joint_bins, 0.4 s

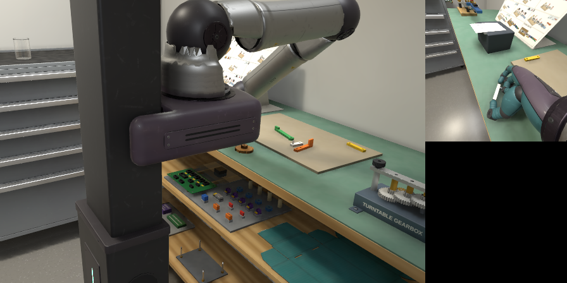R joints 1 85 49 100 16 -14 -53, 372 414 853, -35 33 -88, 70 72 0, 29, tips 16 16 107, 16 78 107, 6 43 74, -10 40 66, -21 39 60. Torso joints 815. Base. Camera -321 -604 1301, 53 77 -36, 83 -56 4

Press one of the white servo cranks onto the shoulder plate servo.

128 129 128 128 127 128 128 73 129 131 128 128 126 128 128 128 128 128 128 128 128 128 128 128 128 128 128
